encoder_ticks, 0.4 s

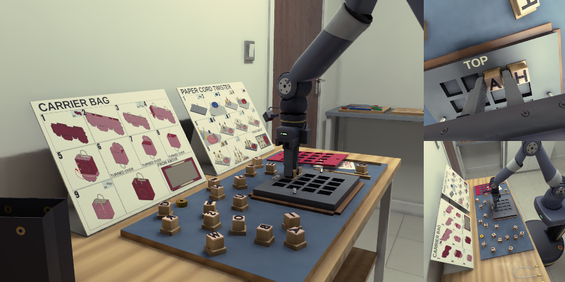R joints 16 46 89 0 45 -16, 504 -127 58, 1 0 -100, 0 -100 0, 28. Torso joints 511. Base. Camera 154 784 337, 54 -82 -20, -84 -55 -1
2232,2574,3056,2051,2555,1863,28,511,0,0,2048

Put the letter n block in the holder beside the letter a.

2248,2549,3028,2050,2612,1895,28,511,0,0,2048
